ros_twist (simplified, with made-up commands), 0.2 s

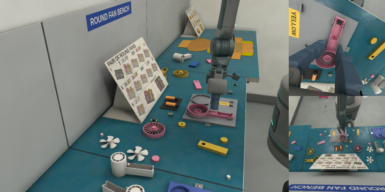R 393 -14 61, -2 14 -99, -20 97 14, 32. Base. Camera 203 921 594, 43 -77 -46, -88 -48 -3

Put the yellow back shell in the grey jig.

twist: {linear: {x: 0.046, y: -0.060, z: 0.113}, angular: {x: -0.01, y: -0.02, z: 0.98}}
gripper: {position: 0.037}
cmd_vel: {linear: {x: 0.000, y: 0.000}, angular: {z: 0.00}}
